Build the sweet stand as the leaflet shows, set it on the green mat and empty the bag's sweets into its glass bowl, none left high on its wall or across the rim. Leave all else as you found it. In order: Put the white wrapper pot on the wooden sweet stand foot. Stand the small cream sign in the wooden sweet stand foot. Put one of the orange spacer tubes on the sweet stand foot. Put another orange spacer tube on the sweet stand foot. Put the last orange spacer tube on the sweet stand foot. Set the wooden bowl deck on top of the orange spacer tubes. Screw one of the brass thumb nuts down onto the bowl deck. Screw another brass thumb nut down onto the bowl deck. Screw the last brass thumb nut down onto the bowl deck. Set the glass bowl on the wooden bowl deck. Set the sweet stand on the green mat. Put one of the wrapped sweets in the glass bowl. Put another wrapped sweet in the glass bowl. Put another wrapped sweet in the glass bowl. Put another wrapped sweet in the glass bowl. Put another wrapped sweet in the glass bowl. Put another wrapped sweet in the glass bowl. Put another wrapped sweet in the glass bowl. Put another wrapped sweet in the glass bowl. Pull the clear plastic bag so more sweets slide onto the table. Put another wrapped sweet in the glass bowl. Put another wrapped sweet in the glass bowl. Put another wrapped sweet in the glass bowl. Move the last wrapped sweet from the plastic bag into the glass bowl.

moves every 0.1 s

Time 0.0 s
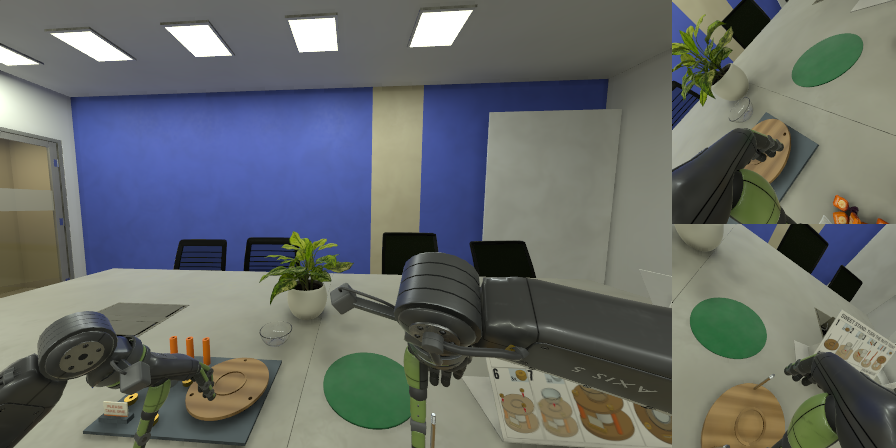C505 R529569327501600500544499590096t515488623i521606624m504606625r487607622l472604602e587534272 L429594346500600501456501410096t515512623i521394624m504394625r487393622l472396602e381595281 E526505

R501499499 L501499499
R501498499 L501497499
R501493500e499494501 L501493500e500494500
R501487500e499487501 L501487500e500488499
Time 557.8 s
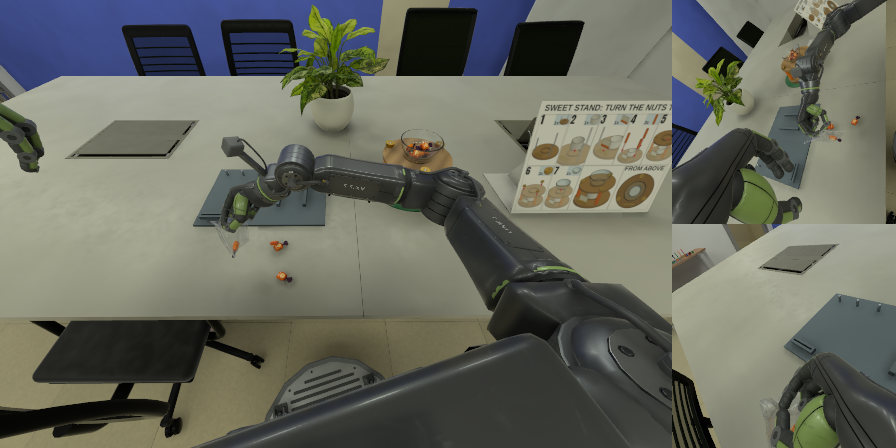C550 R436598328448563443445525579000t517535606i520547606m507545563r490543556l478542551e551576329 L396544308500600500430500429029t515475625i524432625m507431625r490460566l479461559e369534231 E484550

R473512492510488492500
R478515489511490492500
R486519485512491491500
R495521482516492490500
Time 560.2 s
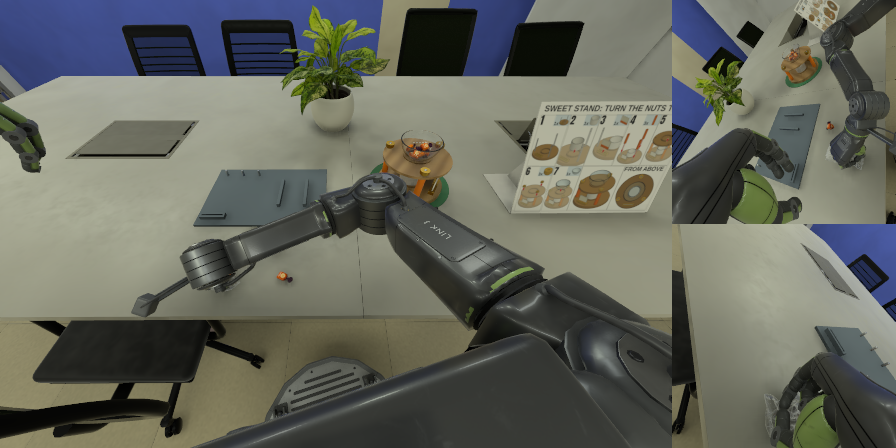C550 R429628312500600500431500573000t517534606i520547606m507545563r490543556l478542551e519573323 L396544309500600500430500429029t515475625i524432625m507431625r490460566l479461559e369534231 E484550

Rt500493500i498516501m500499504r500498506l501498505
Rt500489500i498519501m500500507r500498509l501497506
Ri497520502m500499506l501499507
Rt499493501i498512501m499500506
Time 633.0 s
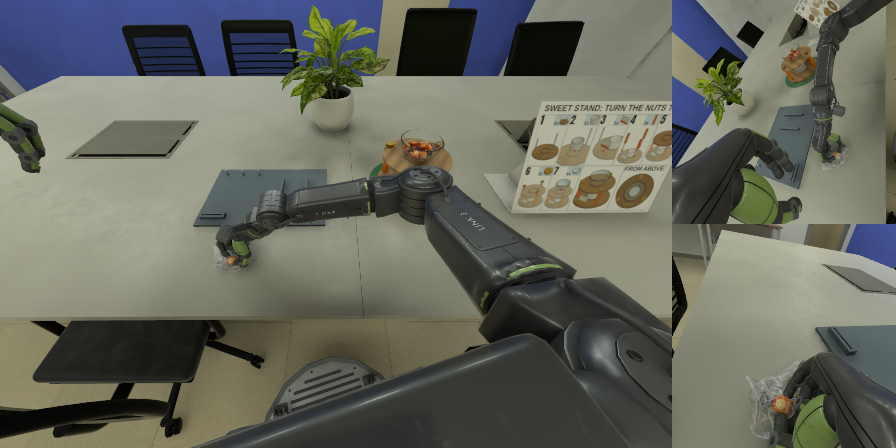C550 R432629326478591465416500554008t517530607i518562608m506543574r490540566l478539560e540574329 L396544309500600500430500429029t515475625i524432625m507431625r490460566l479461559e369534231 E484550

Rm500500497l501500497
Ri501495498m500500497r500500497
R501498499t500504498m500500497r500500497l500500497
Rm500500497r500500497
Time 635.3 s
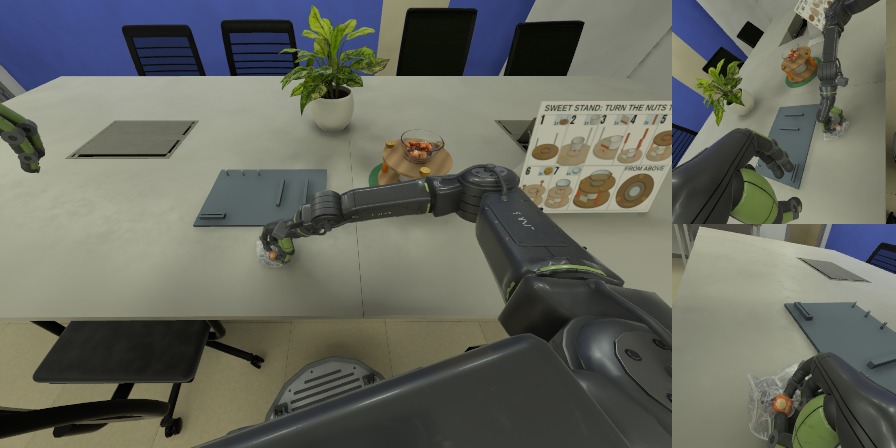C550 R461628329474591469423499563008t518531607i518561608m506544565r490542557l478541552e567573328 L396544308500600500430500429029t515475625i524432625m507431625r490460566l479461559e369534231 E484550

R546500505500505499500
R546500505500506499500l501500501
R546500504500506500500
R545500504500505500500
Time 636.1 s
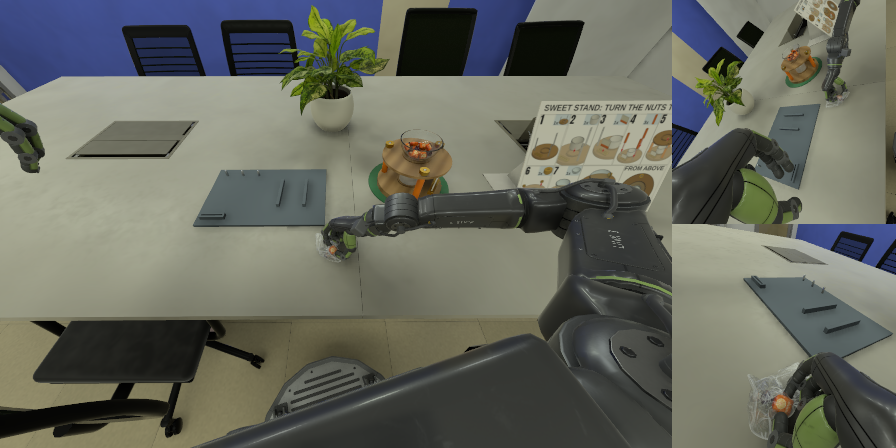C550 R498629334469591473433500575008t518531607i518561608m506544565r490542558l479541553e601568313 L396544309500600500430500429029t515475625i524432625m507431625r490460566l479461559e368534231 E484550

R529499503500503500500e520489484
R522500502
R513499501500501499500
hold
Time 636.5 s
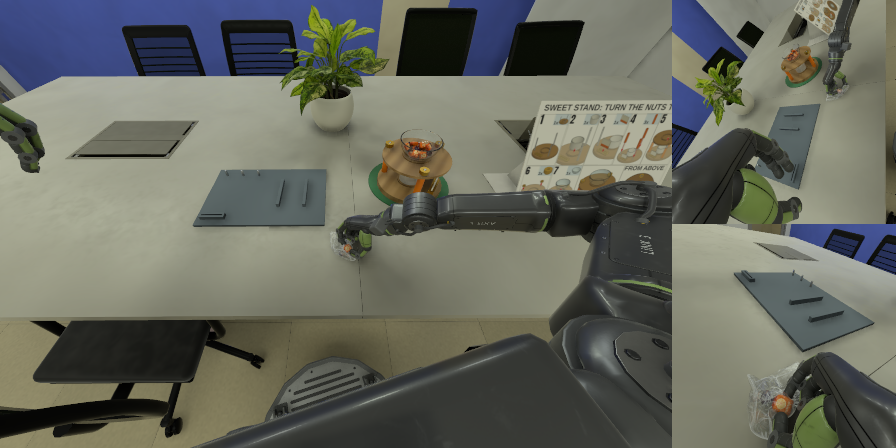C550 R506629335469591474436500576008t518531607i518561608m506544565r490542558l479541553e607565307 L396544309500600500430500429029t515475625i524432625m507431625r490460566l479461559e368534231 E484550

R501499499
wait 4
R500500500
hold
hold
R500499499
hold
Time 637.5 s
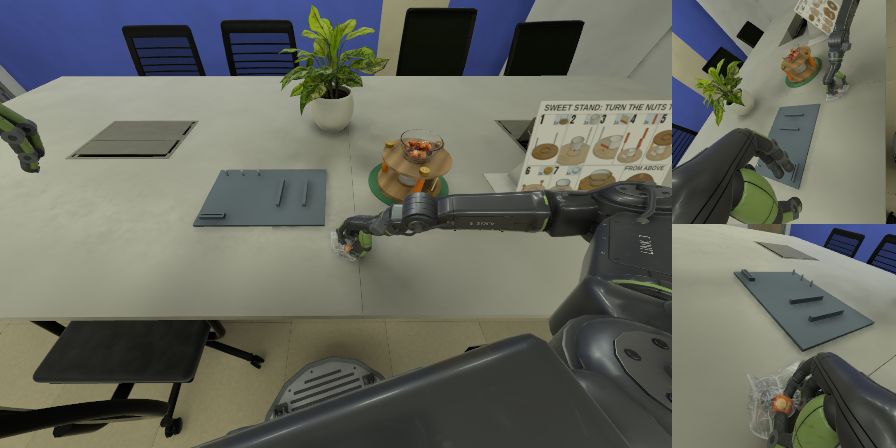C550 R506629335469591474436500576008t518531607i518561608m506544565r490542558l479541553e607565307 L396544309500600500430500429029t515475625i524432625m507431625r490460566l479461559e368534231 E484550

hold
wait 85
Lt500503500i500495501m499503499
Lt500513502i498484503m499515488
Lt500527501i497471501m499524471
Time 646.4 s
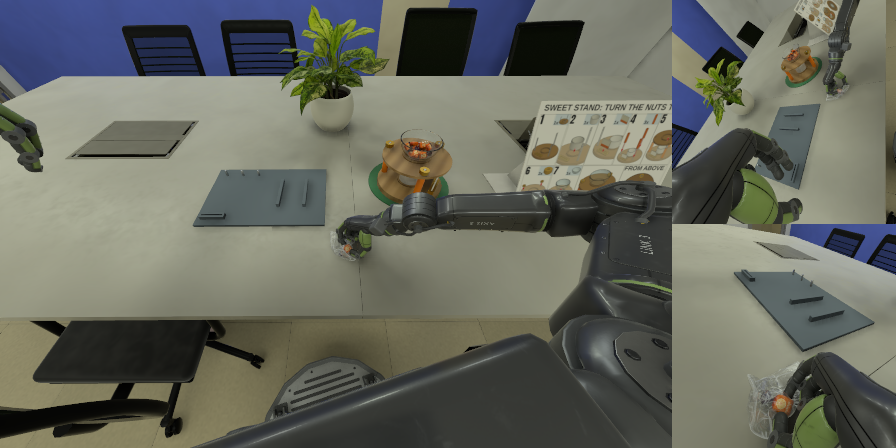C550 R506629335469591474435500576008t518531607i518561608m506544565r490542558l479541553e607565307 L396544309500600500430500429033t515479625i523426627m506436622r490460566l479461559e368534231 E484550

Lt500532498i492470497m500522460
Lt500525496i494479495m501510467
Li495490497m501502478
hold
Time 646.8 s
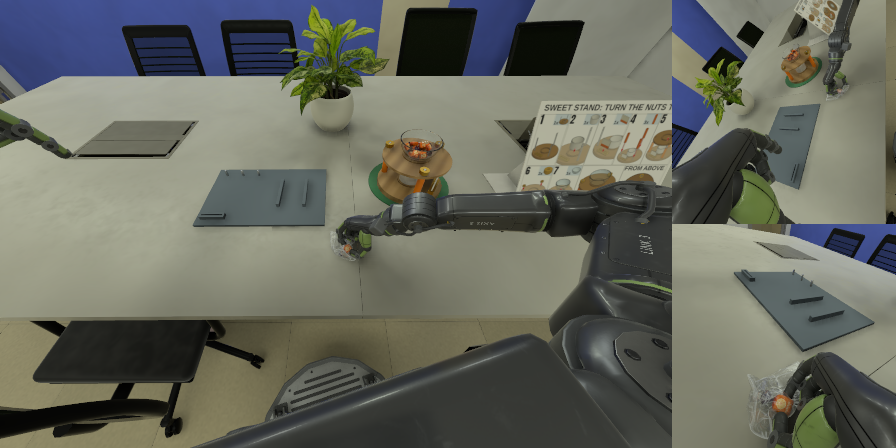C550 R506629335469591474435500576008t518531607i518561608m506544565r490542558l479541553e607565307 L396544309500600500430500429069t515511623i516395624m506457579r490460566l479461559e368534231 E484550

Lm500500495
Lt501498501i500501501
R501492500 L507501502501499499500t501483502i500512502
R501482501 L518504507503498498500
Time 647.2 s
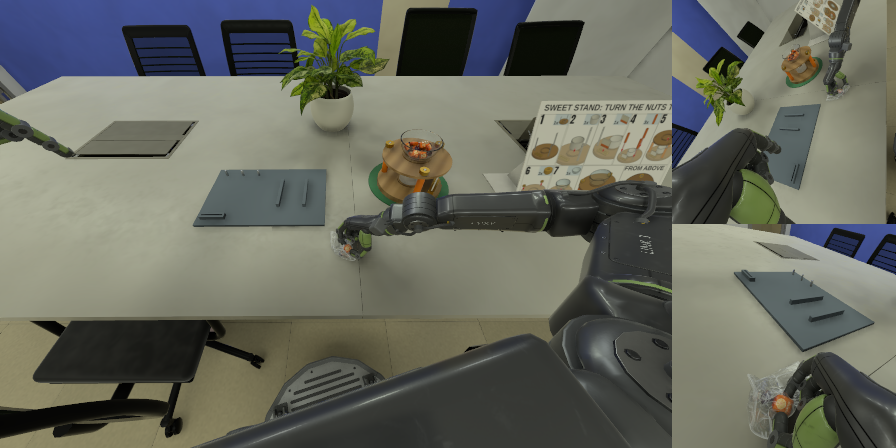C550 R506629335469591474436500576008t518531607i518561608m506544565r490542558l479541553e608565307 L396544309500600500430501429070t515511623i515396624m506457575r490460566l479461559e368534231 E484550

R502476505500501500500 L530507513505497497500i500515501
R503475510500503501500 L540509518508496496500t499492499i499512500
R503476514500504500500 L546511521510495495500t499490500i499511500
R504477516500505500500 L550513522511494493500t500487500i500511500e500502505
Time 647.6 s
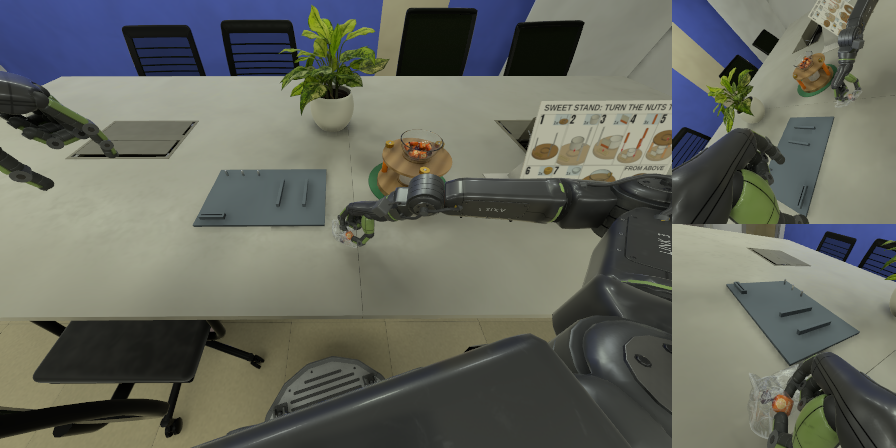C550 R507618339468591475438500579008t518531607i518561608m506544565r490542558l479541553e609561306 L412548317506599511435512425041t515492625i515415626m506457575r490460566l479461559e368536233 E484550

R504478517500505500500 L550513522511493493500t500488500i500511500e501499507
R504478517500506500500 L549513521512493493500t500491500i500511500e502497509
R504477517500506500500 L550514519512493493500t500492500i500506500
R504478516500505500500 L552515516511493493500t500498500i500506500
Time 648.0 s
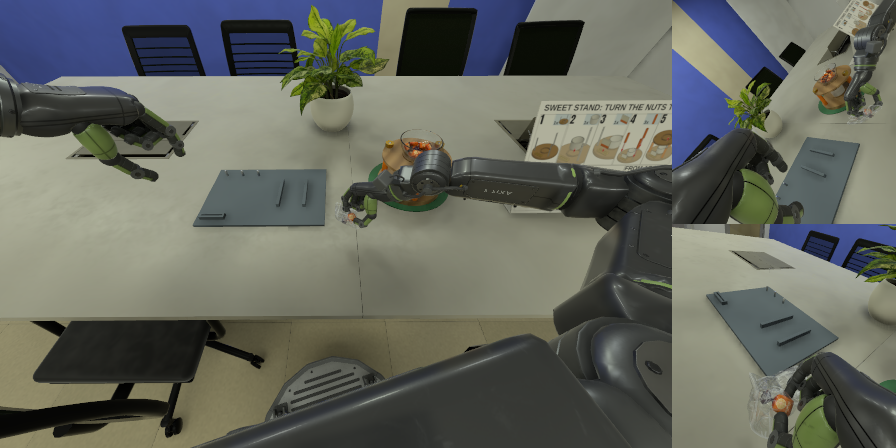C550 R508609346466591477445500584008t518531607i518561608m506544565r490542558l479541553e609558307 L433554327513595528445530422022t515479625i515427626m506457574r490460566l479461559e369534238 E484550

R504480515500504500500 L553517512510494493500t500497500
R503483513500503500500 L553518509510495494500t500497499i500506499
R502488509501502500500 L553520504510495495500t501491498i501510498m500500498r500500498l500499498e511507538
R500494503501501500500 L552520500510495494500t500499500i500500499m500499500r500500501l500500501e513520544
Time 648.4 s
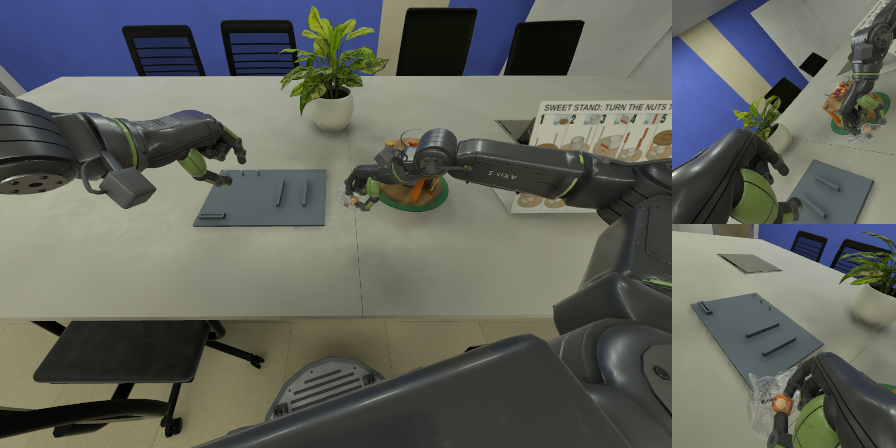C550 R509602352465591479449500586008t518531607i518561608m506544565r490542558l479541553e608556307 L453561333517590540453543423016t515476624i515432625m506457574r490460566l479461559e373534251 E484550

L551519497511494492500i500497500r500500501l500500501
L551520494513492492500i499495501
L552520491514492492500
L552520489513492491500e546541557
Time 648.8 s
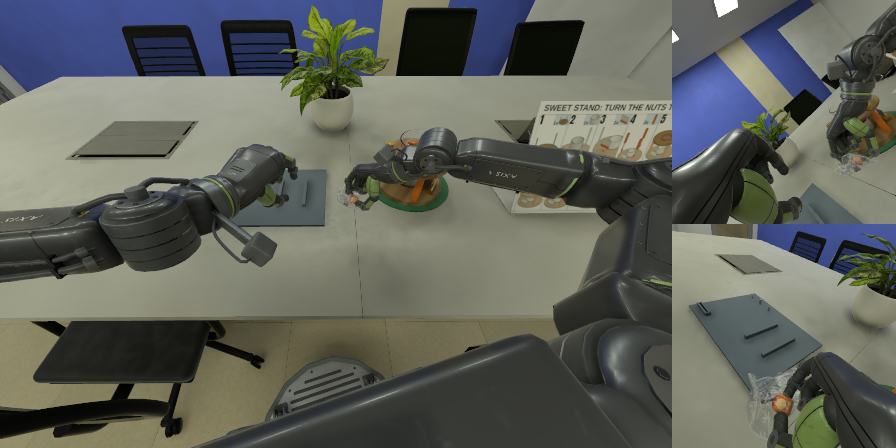C550 R509602352465591480449500586008t518531607i518561608m506544565r490542558l479541553e608556307 L478572332521578558467562429017t515475625i515431625m506456574r490460566l479461560e384549274 E484550

Re499502500 L550521489512493492500e554541551
L547521490511494493500e558540542
L540520496509495495500e552536529
L531522503505496497500e540528518
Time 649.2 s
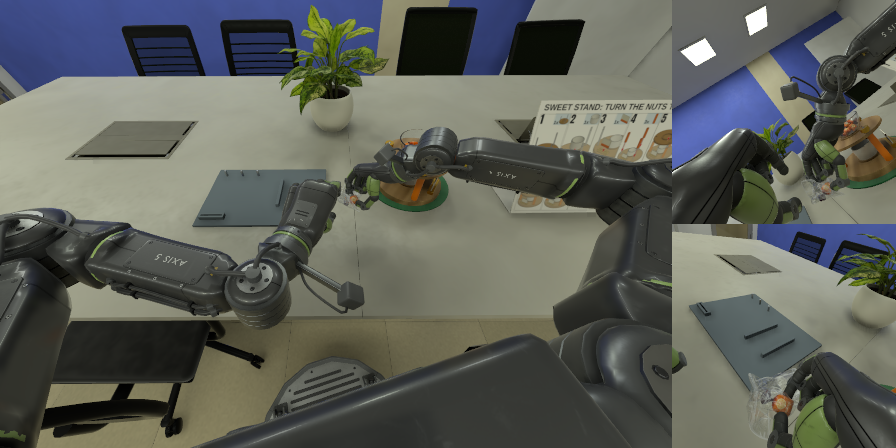C550 R509602352465591480450500586008t518531607i518561608m506544565r490542558l479541553e608556307 L498581329523566571480575437017t515475625i515431625m506456574r490460566l479461560e407565292 E484550

L521520510503498499500e525519509
L511516513e512511503
L505511511e504505501
hold
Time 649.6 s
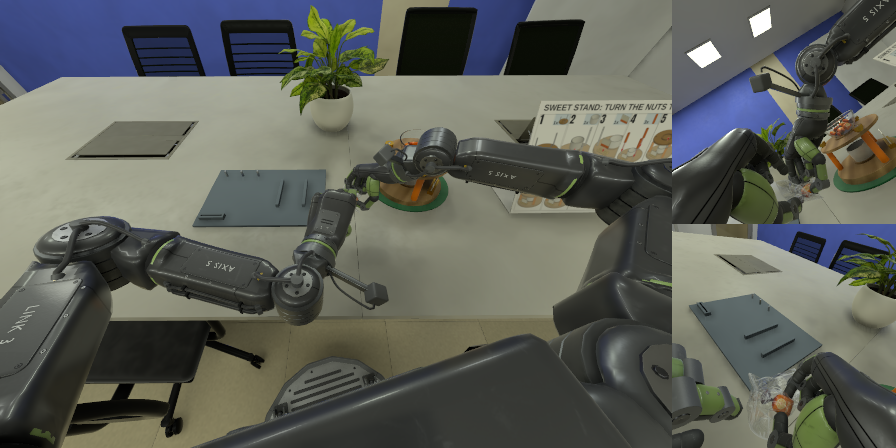C550 R509602352465591480450500586008t518531607i518561608m506544565r490542558l479541553e607556307 L504588334522564574481577439017t515475625i515431625m506456574r490460566l479461560e414571294 E484550

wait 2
R500499499
hold
L498499499
L497499499
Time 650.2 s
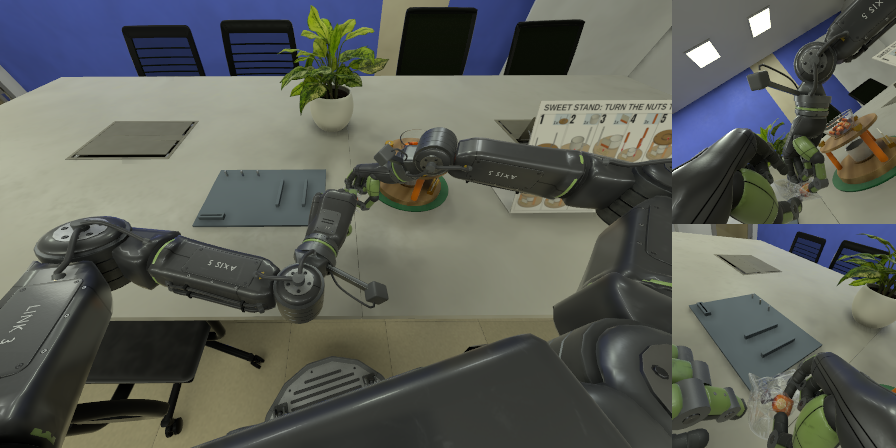C550 R509602352464591480449500586008t518531607i518561608m506544565r490542558l479541553e608556307 L504588334522564574481577439017t515475625i515431625m506456574r490460566l479461560e414571294 E484550

hold
hold
hold
L501503503t500498500i500502500
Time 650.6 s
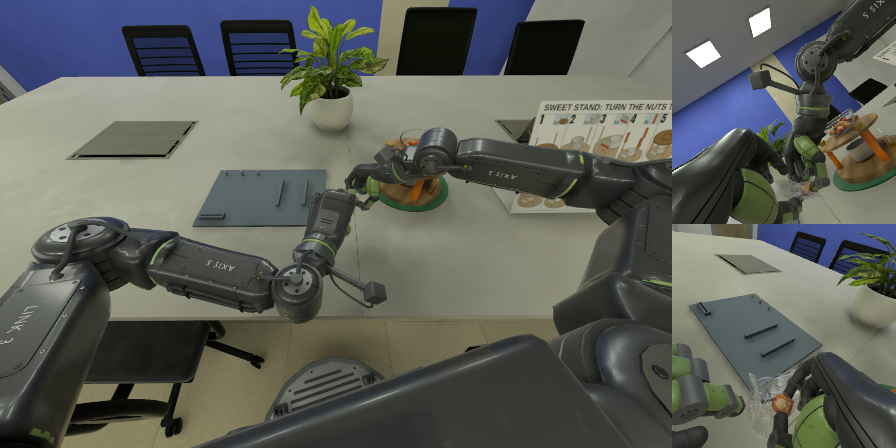C550 R509602352464591480450500586008t518531607i518561608m506544565r490542558l479541553e608556307 L504588335522564574481577439017t515475625i515431625m506456574r490460566l479461560e413571294 E484550

L502507507
L502509510
L502509510
L502509510
